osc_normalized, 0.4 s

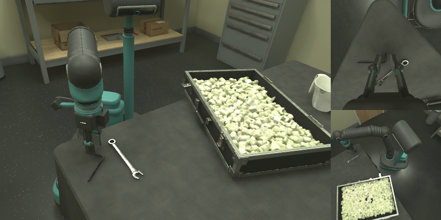R 486 197 37, 0 0 -100, -100 8 0, 24. Camera 977 429 540, -82 -6 -57, -13 99 8

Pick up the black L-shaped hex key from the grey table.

[0.012, 0.024, -0.135, -0.002, 0.002, -0.036, 0.49]
